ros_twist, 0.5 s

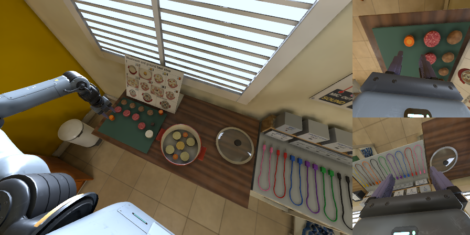R 413 -490 1196, 0 0 -100, 0 100 0, 94. L 323 582 879, -1 -1 -100, 99 -15 0, 44. Base. Head 29 64. Camera 214 30 1557, 38 21 -90, 48 -88 0

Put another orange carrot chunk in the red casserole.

right_twist: {linear: {x: 0.000, y: 0.000, z: 0.000}, angular: {x: 0.00, y: 0.00, z: 0.00}}
right_gripper: {position: 0.094}
left_twist: {linear: {x: -0.010, y: 0.043, z: -0.053}, angular: {x: 0.01, y: 0.00, z: -0.06}}
left_gripper: {position: 0.044}
cmd_vel: {linear: {x: 0.000, y: 0.000}, angular: {z: 0.000}}
head: {pan: 0.00, tilt: 0.00}
